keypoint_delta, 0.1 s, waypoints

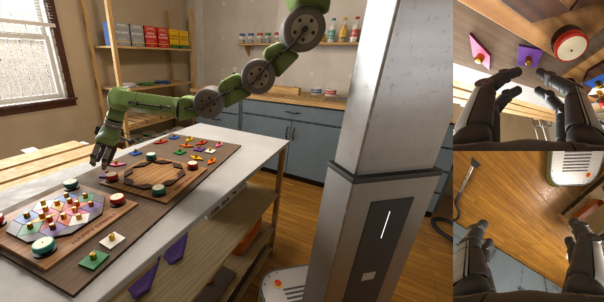R 773 294 1108, 0 100 0, -98 0 -20, 126, tips 18 -74 147, 18 74 147, -18 74 147, -18 -74 147. L -458 376 797, -40 91 -4, 9 0 -100, 21, tips 18 19 146, 18 -18 147, -18 -19 146, -18 19 147. Base. Camera 442, 1 37 93, 100 -2 0

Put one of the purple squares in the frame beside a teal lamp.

R500500499500500501500500501 L500500500500500500500500500t500500500i500500499m500499501r500500500 B501500500
